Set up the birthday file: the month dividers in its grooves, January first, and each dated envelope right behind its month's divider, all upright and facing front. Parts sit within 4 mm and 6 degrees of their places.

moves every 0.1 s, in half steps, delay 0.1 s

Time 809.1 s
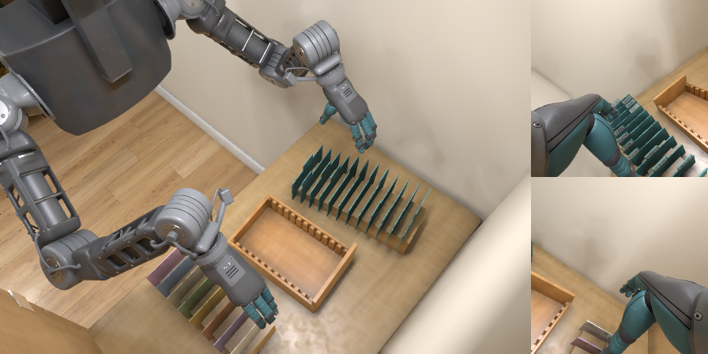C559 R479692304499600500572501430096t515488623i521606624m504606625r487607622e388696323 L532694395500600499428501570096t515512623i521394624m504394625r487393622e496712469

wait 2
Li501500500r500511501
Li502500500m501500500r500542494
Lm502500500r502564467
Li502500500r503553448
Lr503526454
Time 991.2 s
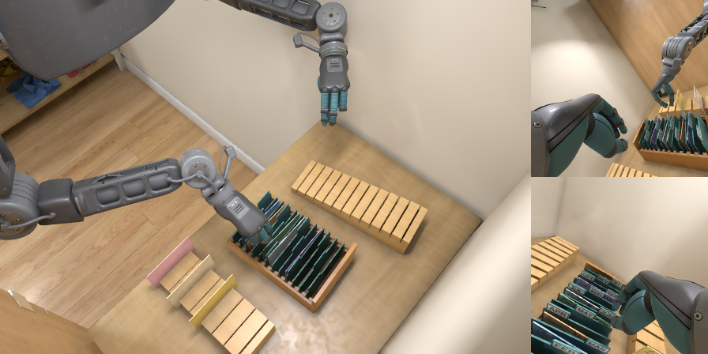C559 R481719346512599497573489433008t515535624i523559625m506559626r490540566e370661337 L525691405500587450499550587008t515465624i524442625m506442625r490460566e450650490

R485506504504500499500e479502517
R477510507506500499500e468502525
R467510505506500499500e458502534
R459512504506500499500e449498541
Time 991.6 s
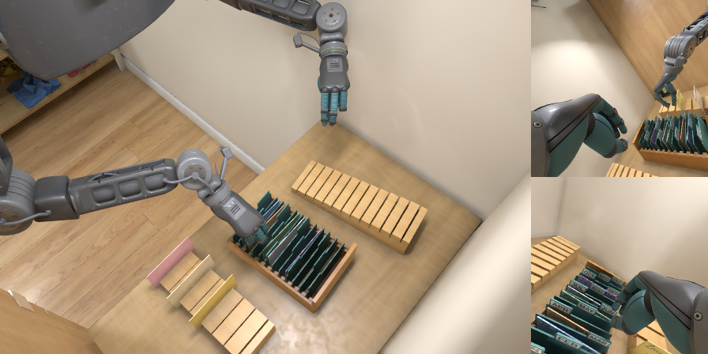C559 R477721348513599500573491432008t515535624i523559625m506559626r490540566e364661342 L524691405500587450499550587008t515465624i524442625m506442625r490460566e450650490

R449516500506500499500e440494548
R440516497506500499500e435490553
R428518493504502501500e429484556
R421518488e427478558
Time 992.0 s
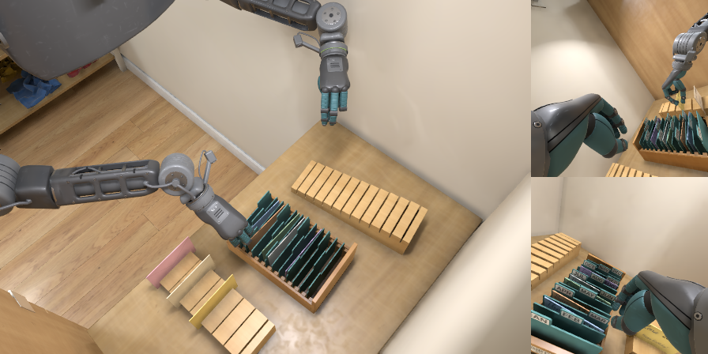C559 R468723348513599504573493432008t515535624i523559625m506559626r490540566e355660349 L525691405500587450499550587008t515465624i524442625m506442625r490460566e450650490

R413518485500500502500e427470558
R408516482497500504500e429464556
R406512482495500505500e433460553
R408508480493500505500e438458549
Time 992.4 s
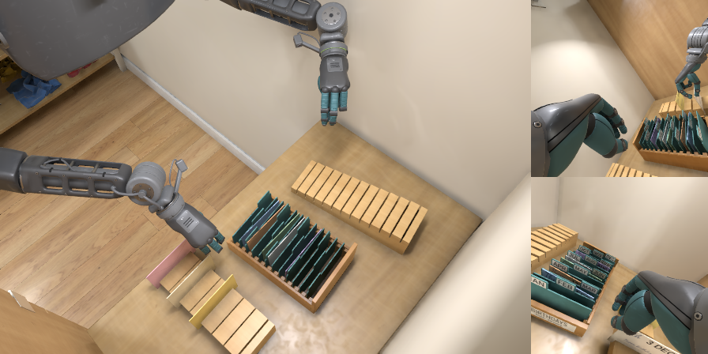C559 R448727344511599504573495432008t515535624i523559625m506559626r490540566e336652363 L524691405500587450499550587008t515465624i524442625m506442625r490460566e450650490

R412506481491498507500e445458544
R420504484491498507500e454460537
R431502488493498507500e461462530
R443500489493498505500e470468524
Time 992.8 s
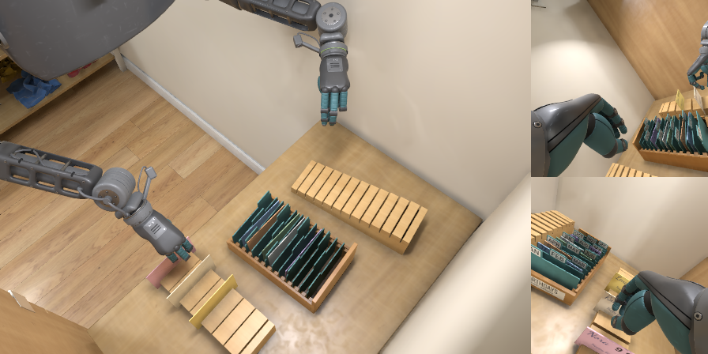C559 R430728340507600499574494433008t515535624i523559625m506559626r490540566e326644371 L524691405500587450499550587008t515465624i524442625m506442625r490460566e450650490

R459498490495498503500e479476517
R477498494498498502500
hold
hold
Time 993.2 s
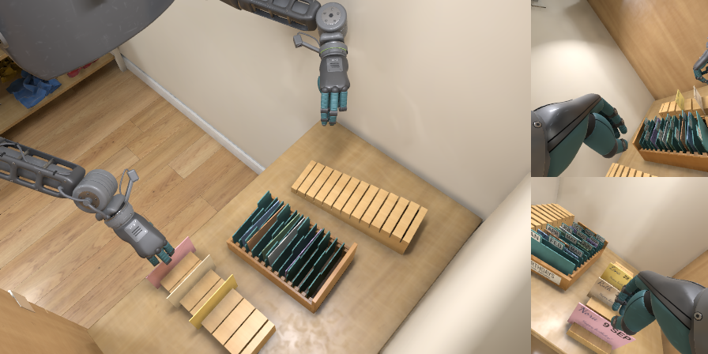C559 R423728339505600496575494434008t515535624i523559625m506559626r490540566e323640373 L524691405500587450499550587008t515465624i524442625m506442625r490460566e450650490

R500500500
hold
R500504500
R502522502
R502540502
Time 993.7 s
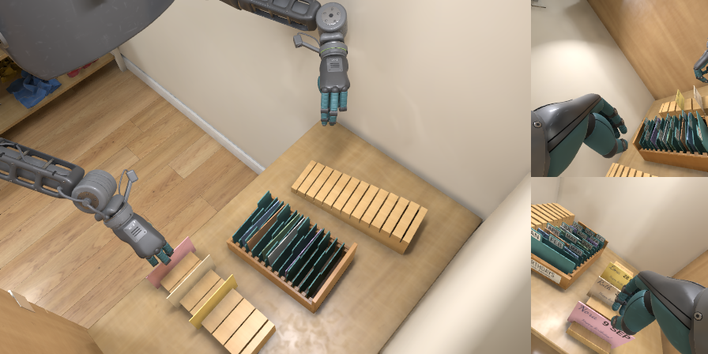C559 R423729339505600496575494434008t515535624i523559625m506559626r490540566e323641373 L524691405500587450499550587008t515465624i524442625m506442625r490460566e450650490

R502542502
R502532500t500504500i500496500m500494499
R500518500
R500508500i500495500
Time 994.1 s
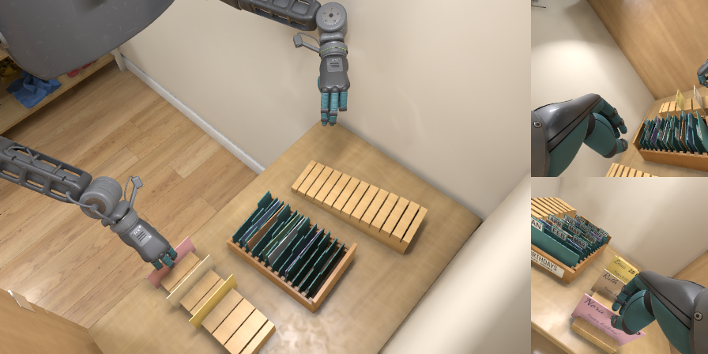C559 R423736339505600496575494434003t515538624i524556625m506555625r490540566e326643375 L525691405500587450499550587008t515465624i524442625m506442625r490460566e450650490

Rt500504500i500495500m500495500
Rt499500500i500499500m501500500
Rt500504498i500499499m500499499r500500499
Rt501509496i499498498m500497497r500500497
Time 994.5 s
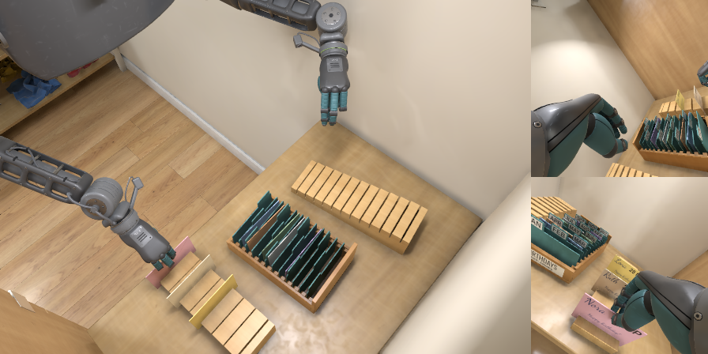C559 R423736339505600496575494434000t515538624i524554625m507554625r490540566e326643375 L524691405500587450499550587008t515465624i524442625m506442625r490460566e450650490

R500498500t501511496i499496498
R500478500t501509497m499496498r500500497
R500454500r500500497
R500428500
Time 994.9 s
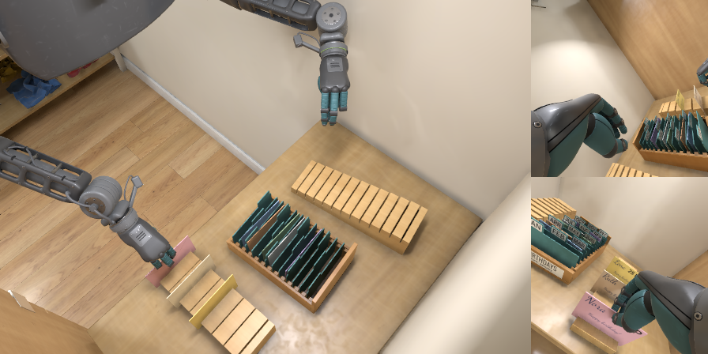C559 R423732339505600496575494434000t515541623i524554625m506554624r490540562e324642374 L524691405500587450499550587008t515465624i524442625m506442625r490460566e450650490

R506410501r500500497
R526406500e485490481
R555414498r500501497
R581428496502500498500
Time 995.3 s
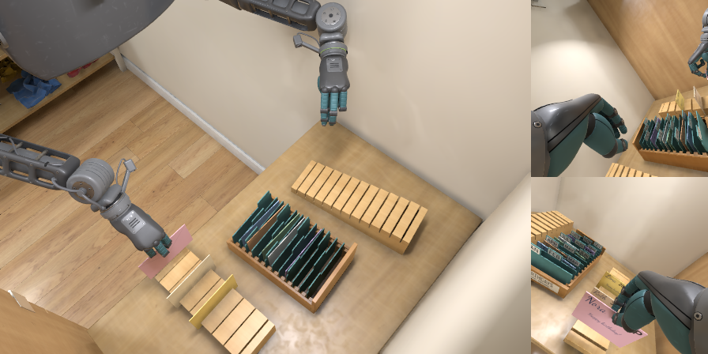C559 R428714339505600496575494434000t515541623i524554625m506553624r490540559e322640371 L524691405500587450499550587008t515465624i524442625m506442625r490460566e450650490

R595444498505498495500
R602458497505498495500r500501498
R604466496505498495500
R608472496505500495500
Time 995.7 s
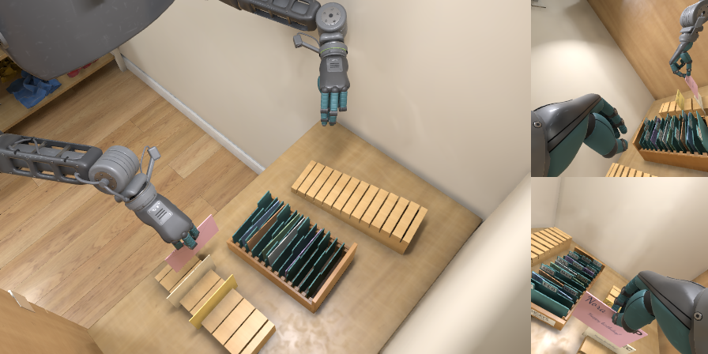C559 R449704338508600499575494435000t515541623i524554625m506553624r490542556e336652369 L524691405500587450499550587008t515465624i524442625m506442625r490460566e450650490

R610476496507500495500e600552483
R612480497507498495500e598546456
R610484494505498493500e595536435
R610488494505498493500e595526419
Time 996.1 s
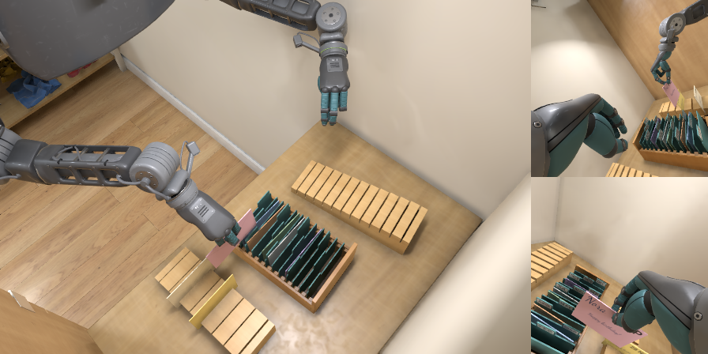C559 R472700338512599504576493435000t515541623i524554625m506553624r490542556e357661361 L524691405500587450499550587008t515465624i524442625m506442625r490460566e450650490

R610492496505498495500e597516409
R610498494505498495500e599504406
R608504494507500495500e598492412
R596510494e591486433
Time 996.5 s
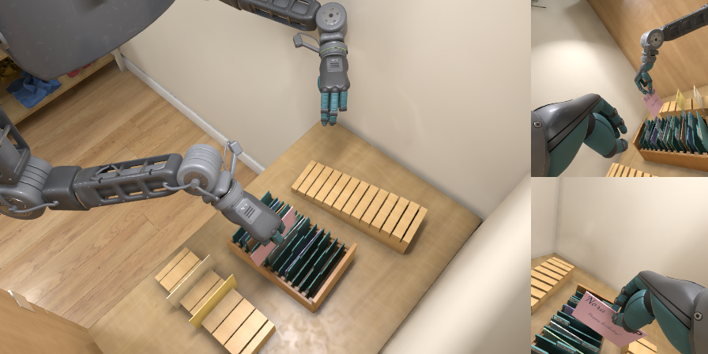C559 R495700337515599507576493436000t515541623i524554625m506553624r490542556e378663343 L524691405500587450499550587008t515465624i524442625m506442625r490460566e450650490

R580516496503500496500e576490467
R553522500
R528522500
R510514500
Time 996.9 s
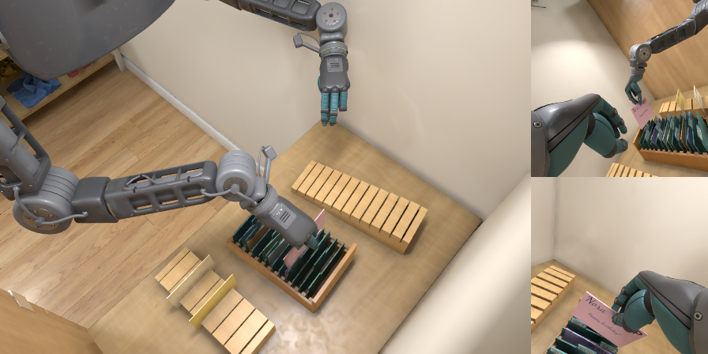C559 R507703337516598508576493435000t515541623i524554625m506553624r490542556e389661339 L525691405500587450499550587008t515465624i524442625m506442625r490460566e450650490

hold
hold
hold
hold
hold
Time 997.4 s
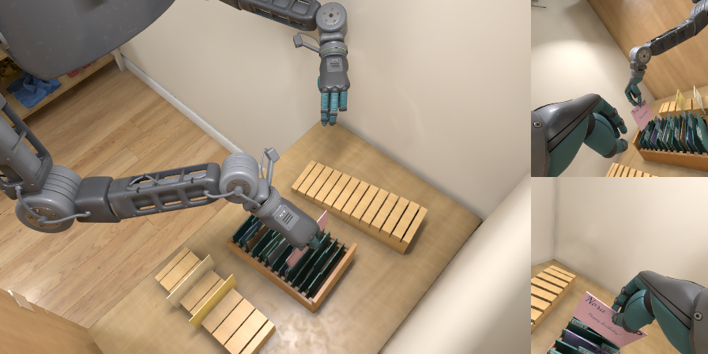C559 R507704337517598508576493435000t515541623i524554625m506553624r490542556e389661339 L524691405500587450499550587008t515465624i524442625m506442625r490460566e450650490

hold
R500514500498498498500
R498530502496496497500
R498552502498496498500
R500566500
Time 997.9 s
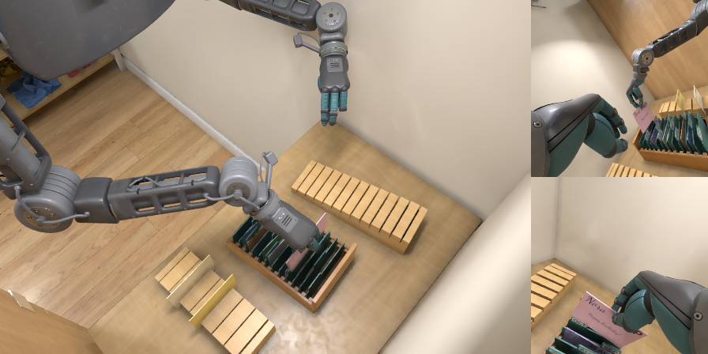C559 R507710337518598507577491437000t515541623i524554625m506553624r490542556e388662340 L524691405500587450499550587008t515465624i524442625m506442625r490460566e450650490

R500574500
R498572500
R495556495
R495538493498502500500
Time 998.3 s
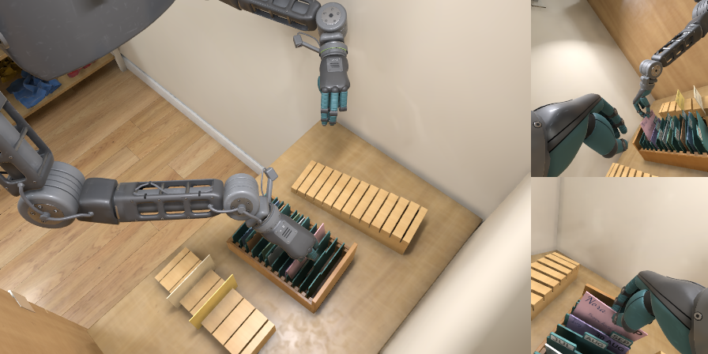C559 R507724337518598508577491437000t515541623i524554625m506553624r490542556e389662342 L525691405500587450499550587008t515465624i524442625m506442625r490460566e450650490

R500530500491504503500
R508532513487506508500e529498523
R513534522482506511500
R515534520480506513500
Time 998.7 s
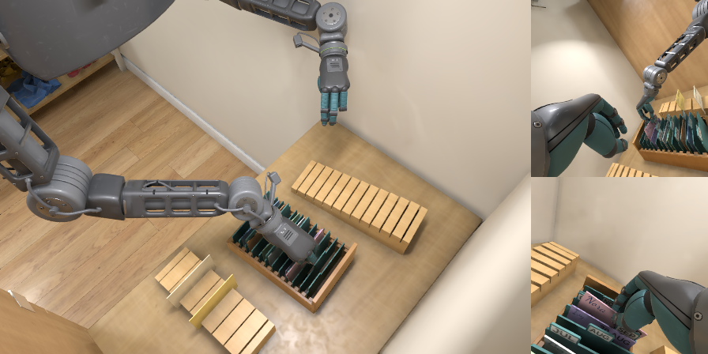C559 R508731338513599499576489435000t515541623i524554625m506553624r490542556e394662347 L524691405500587450499550587008t515465624i524442625m506442625r490460566e450650490

R512526516486504510500
R505514507e520494499
Rt500507498i499495498m500495498r500501500e506498489
hold
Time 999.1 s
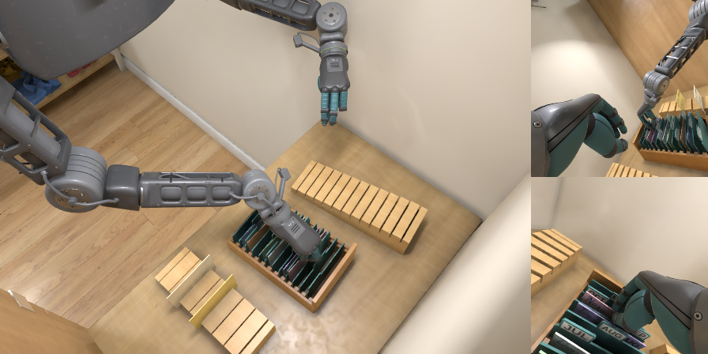C559 R509734339509599492575488435000t515540623i524554625m506553624r490542556e400661348 L524691405500587450499550587008t515465624i524442625m506442625r490460566e450650490

hold
hold
Rt500509497
hold
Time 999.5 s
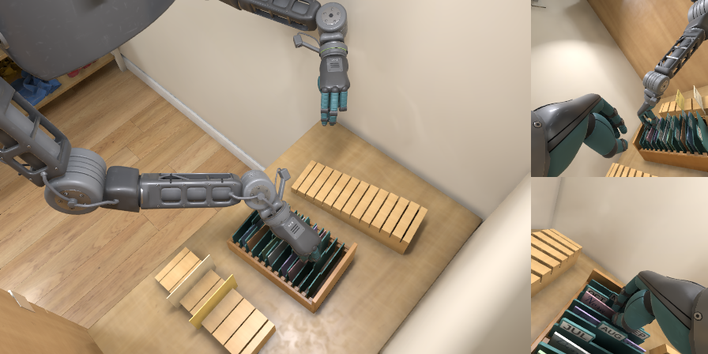C559 R509734340509599493575488435000t515540624i524553625m506553625r490543556e400661348 L524691405500587450499550587008t515465624i524442625m506442625r490460566e450650490

hold
Rt500504499i499498499m500498499
Rt500499500i500499500m500499500
Rt500498500i500502500m500502500
Rt500498500i500503500m500503500
hold
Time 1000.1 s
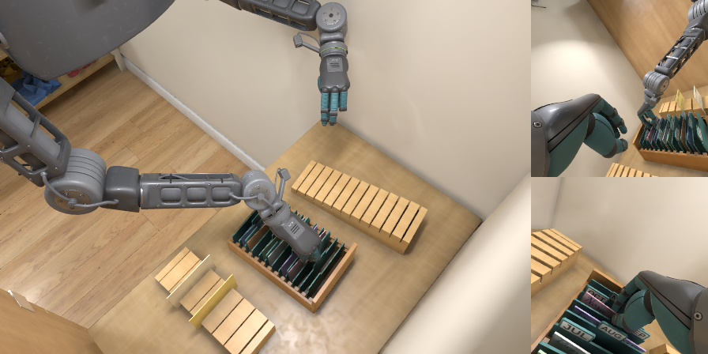C559 R509734340509599493575488435001t515538624i524554625m506554625r490543556e399661348 L524691405500587450499550587008t515465624i524442625m506442625r490460566e450650490

Rt500499500
Ri500501500m500502500r500498504
Rt500499500i500501500r500497506
Rt500499500r500498508
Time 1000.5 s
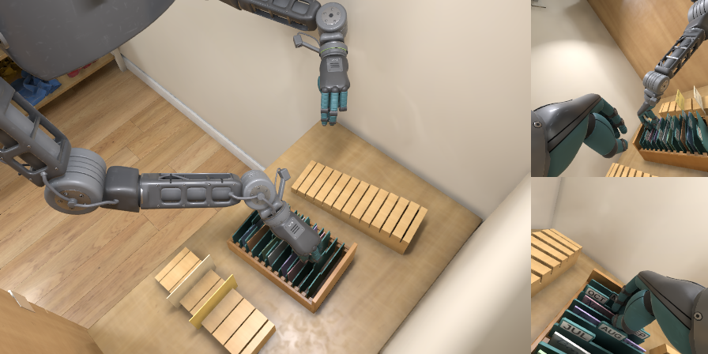C559 R509734340509599493575488435004t515537624i523556625m506557625r490542558e399661348 L524691405500587450499550587008t515465624i524442625m506442625r490460566e450650490

Ri500501501m500501501
Rt500499501i500501501r500500504
R500488500t500498500i500501500m500501500
R500468500i500501500
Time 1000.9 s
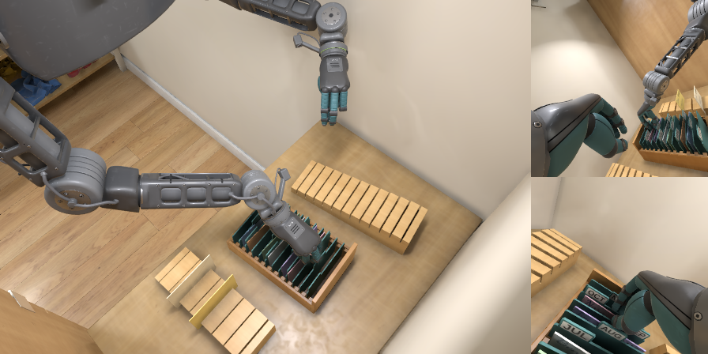C559 R509734340509599493575488435007t515536624i523558626m506558626r490540565e399661348 L524691405500587450499550587008t515465624i524442625m506442625r490460566e450650490

R500464500r500500501
R500478500
hold
hold
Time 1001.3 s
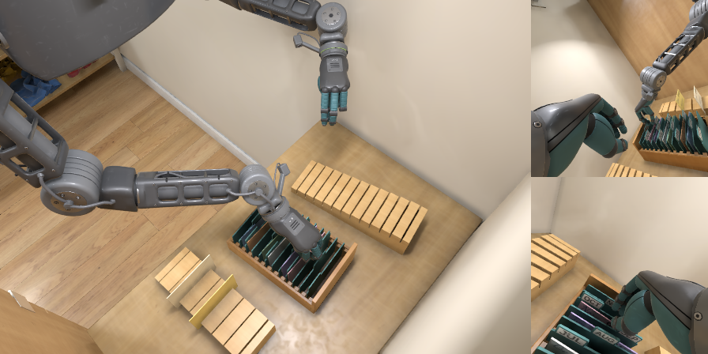C559 R509729340509599493575488435009t514534624i523559625m506558625r490540566e398661348 L524691405500587450499550587008t515465624i524442625m506442625r490460566e450650490

hold
R502500500
R506494501500500498500e503498492
R514484504499498496500e505496483
R521472507499496492500e508494475
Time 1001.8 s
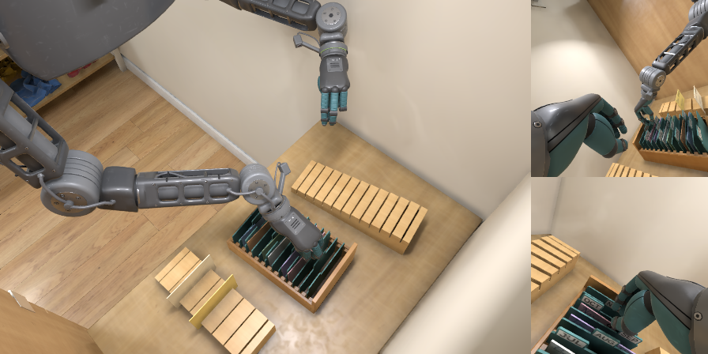C559 R510727340511599492575487435009t514534624i523559625m506558625r490540566e398661346 L524691405500587450499550587008t515465624i524442625m506442625r490460566e450650490

R526462512498494488500e509490467
R530454517498492486500e511486457
R529452523500490486500e514484449
R522452528500490486500e515480442
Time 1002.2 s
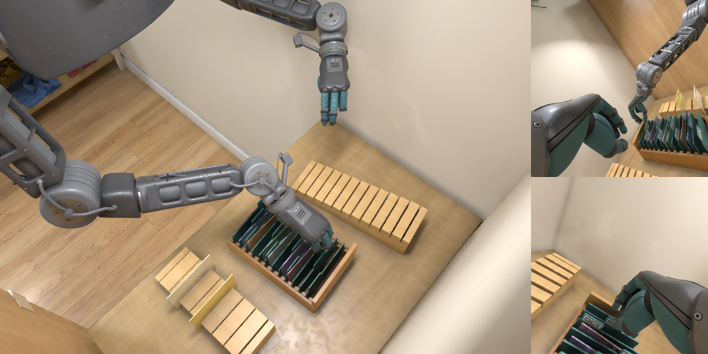C559 R516719343520598492577479439009t514534624i523559625m506558625r490540566e401658338 L524691405500587450499550587008t515465624i524442625m506442625r490460566e450650490

R514456530500488486500e516474434
R501464531502488488500e517466428
R488478526503488492500e515462425
R473490520503488496500e514456423
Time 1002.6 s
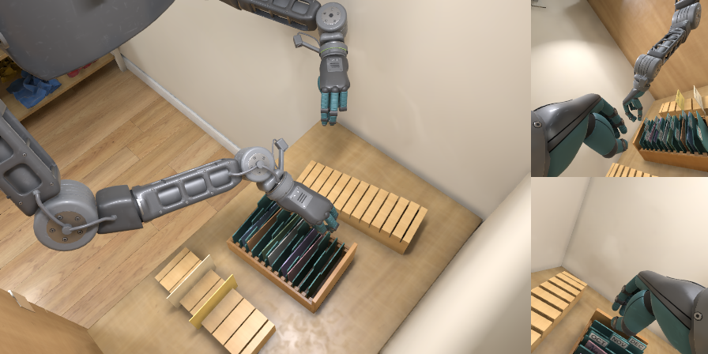C559 R517711350529596495579473446009t514534624i523559625m506558625r490540566e404652324 L525691405500587450499550587008t515465624i524442625m506442625r490460566e450650490

R454504511504490501500e510450423
R440514497503494505500e505444424
R426526483503496509500e503440428
R416532467502500510500e501438429
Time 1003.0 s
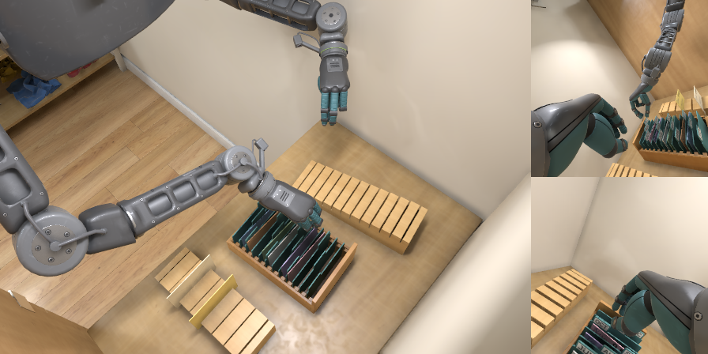C559 R505714350527596498583476449009t515534624i523559625m506558625r490540566e405641308 L525691405500587450499550587008t515465624i524442625m506442625r490460566e450650490

R406534453502504514500e496438435
R401534445502508516500e493438440
R402530439502512516500e490440448
R405526435502514516500e489444456
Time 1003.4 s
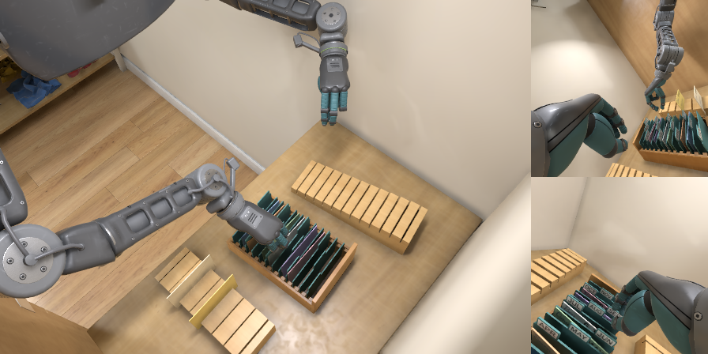C559 R485721338518598498582484445009t514534624i523559625m506558625r490540566e404628296 L525691405500587450499550587008t515465624i524442625m506442625r490460566e450650490

R409522436500514516500e488446462
R418516441500514514500e489452468
R431510449500512512500e490462474
R445506459499510508500e491470480
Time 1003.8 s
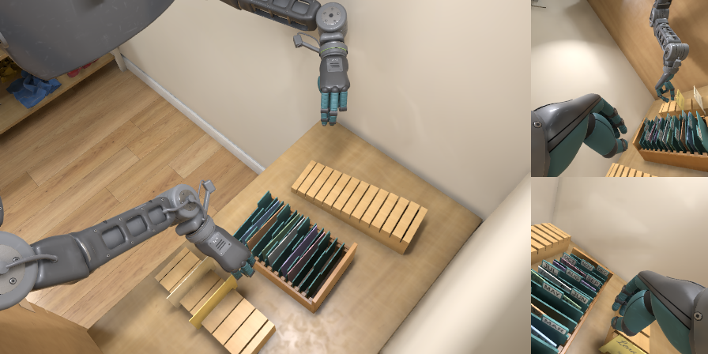C559 R467724326508600497577492437009t514534624i523559625m506558625r490540566e401619289 L524691405500587450499550587008t515465624i524442625m506442625r490460566e450650490

R460504472499508506500e494478487
R476502484499506504500e499486494
Re500496498
hold
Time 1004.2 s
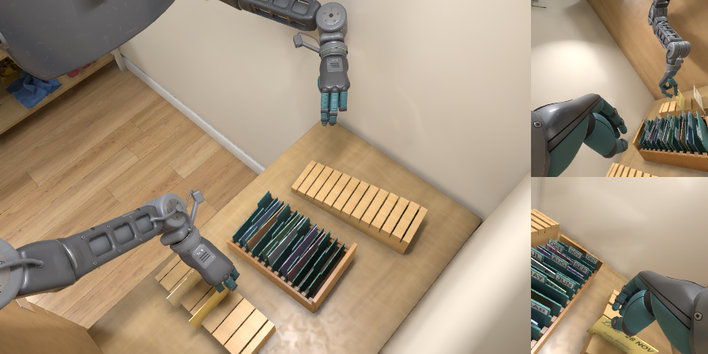C559 R461725322505600496574494434009t514534624i523559625m506558625r490540566e400616287 L524691405500587450499550587008t515465624i524442625m506442625r490460566e450650490

R502500500
hold
R500504500
R496518497e487516504
R495532495e476532509
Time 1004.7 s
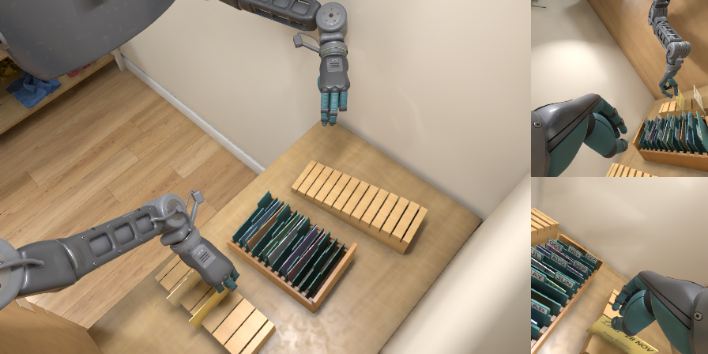C559 R461726321505600496575494434009t514534624i523559625m506558625r490540566e399617287 L525691405500587450499550587008t515465624i524442625m506442625r490460566e450650490

R494534497e476534511
R498524500t501504500i500495500m500496500e482526509
R500514500e485516506
Ri500494500e485512504
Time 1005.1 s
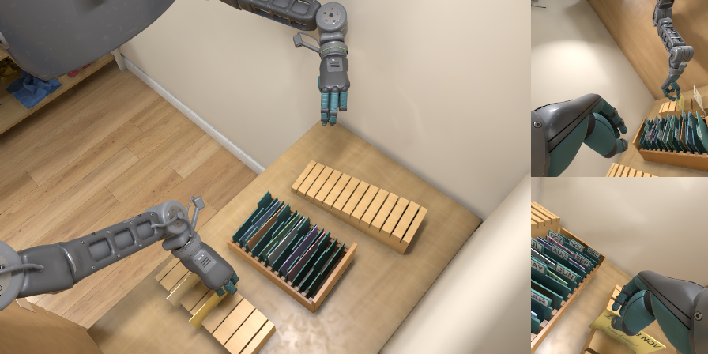C559 R460732321505600496575494434004t515537624i524556626m506556625r490540566e395623289 L525691405500587450499550587008t515465624i524442625m506442625r490460566e450650490

R500502500t500503500i500495499m500496500
Rt500503500m500496500
Rt500499500i500499499m500501500
Rt500504498i499498499m500500499r500500499
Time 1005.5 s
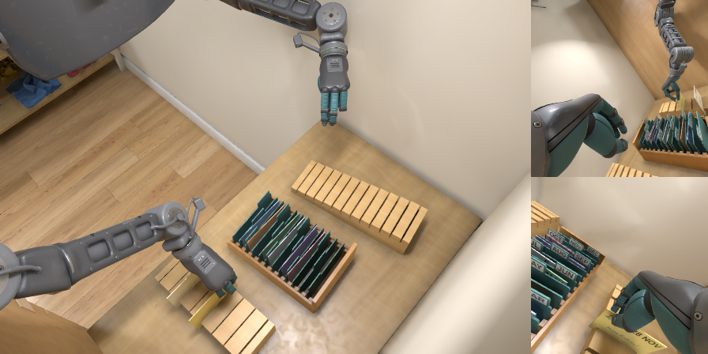C559 R460732321505600496575494434001t515537624i524553625m506554625r490540566e394623289 L524691405500587450499550587008t515465624i524442625m506442625r490460566e450650490

R502498502t501508497i499496499m500498498r500500497
R509484509t501511496i499494498m500496498e492504501
R519464521r500500497e488504500
R531442535t501509497r500500497
R544424545
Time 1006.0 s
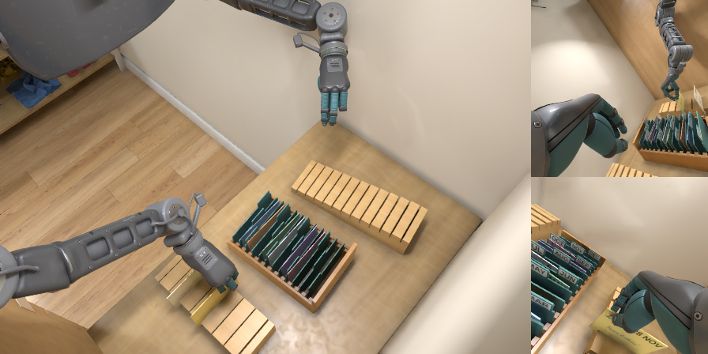C559 R463727324505600496575494434000t515539623i524552625m506553624r490540563e393624289 L524691405500587450499550587008t515465624i524442625m506442625r490460566e450650490

R550412542500498500500r500500497
R552410532502498498500r500501497e534468491
R564416520505498497500
R581426514505498495500r500501497
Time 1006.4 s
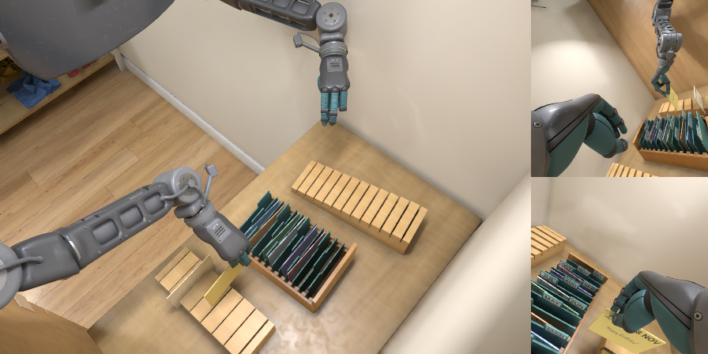C559 R473709332506600497575494434000t515539623i524551625m506553624r490541559e400618288 L524691405500587450499550587008t515465624i524442625m506442625r490460566e450650490

R597450515505500495500e557486513
R609472515505500495500e569494525
R617488518505498495500r500501499e572502535
R615496517505498495500e567506540
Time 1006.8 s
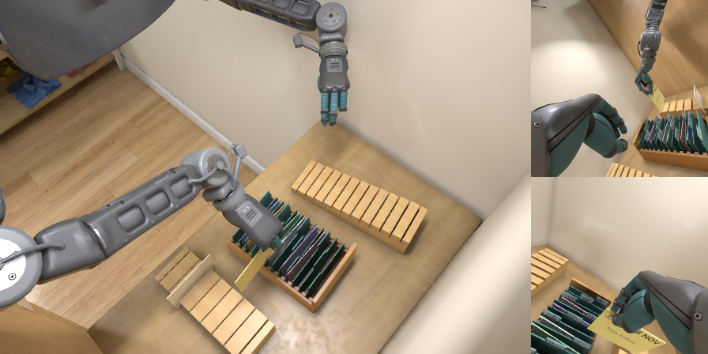C559 R494700335509600501575493434000t515539623i524551625m506553624r490541557e413617293 L525691405500587450499550587008t515465624i524442625m506442625r490460566e450650490

R607504516507498495500e564510544
R597508513507498495500e556508543
R579508510
R563506510503500496500
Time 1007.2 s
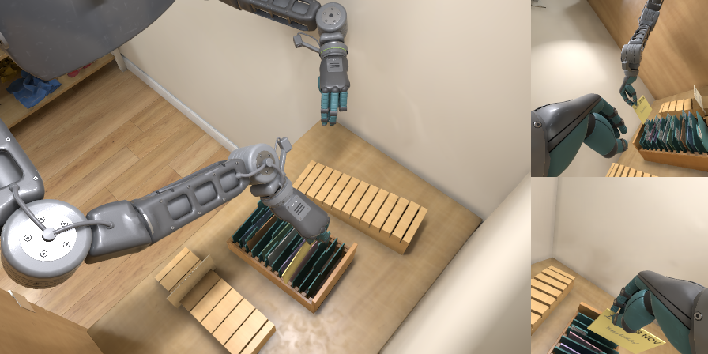C559 R516701338512599505576494435000t515539623i524551625m506553624r490542556e425618302 L524691405500587450499550587008t515465624i524442625m506442625r490460566e450650490

R540508506
R522506501
R510504500
hold
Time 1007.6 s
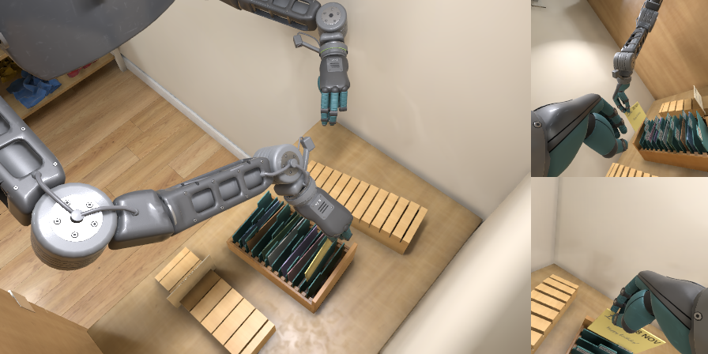C559 R523702339513599506576494435000t515539623i524551625m506553624r490542556e428620306 L524691405500587450499550587008t515465624i524442625m506442625r490460566e450650490

hold
hold
hold
R496512497501508496500
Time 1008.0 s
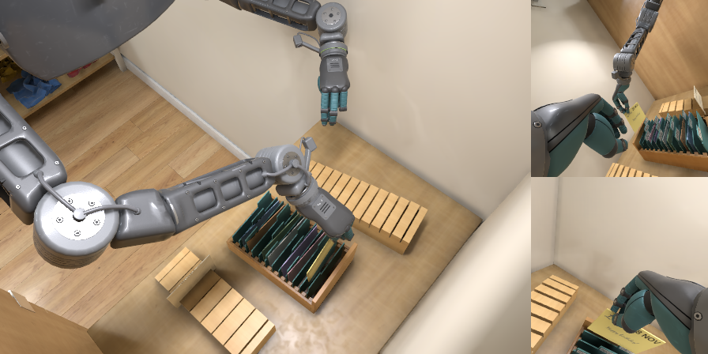C559 R524702339513599506576494435000t515539623i524551625m506553624r490542556e428620306 L524691405500587450499550587008t515465624i524442625m506442625r490460566e450650490

R495528495501514492500
R494552497501512494500
R498568498t502509497m499496498r500501500e503532531
R500576500e509530536
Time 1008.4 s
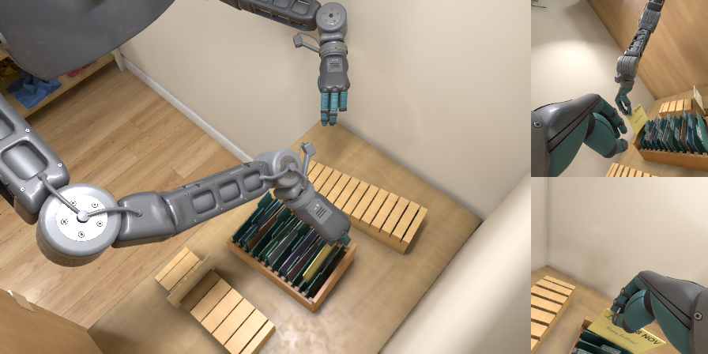C559 R523710339517598505571492430000t515539623i524551625m506553624r490542556e428626310 L524691405500587450499550587008t515465624i524442625m506442625r490460566e450650490

R500572500e507530535
R495558495
R493540493498502500500
R503534496493506503500
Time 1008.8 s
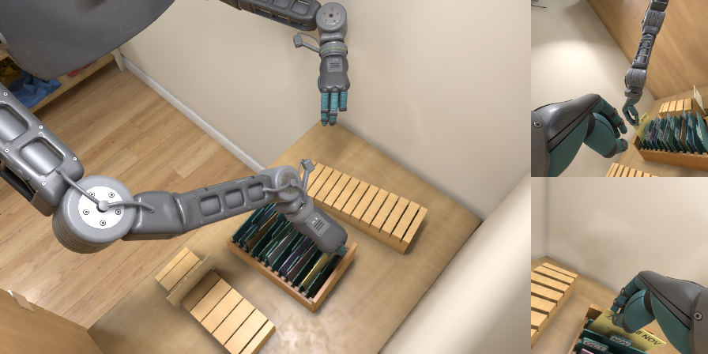C559 R523723338517598505571491430000t515539623i524551625m505553624r490543556e428631316 L524691405500587450499550587008t515465624i524442625m506442625r490460566e450650490

R510538512489508508500
R516542517486508510500e523532578
R510544514487506508500e514536583
R503536507491504505500e505528559
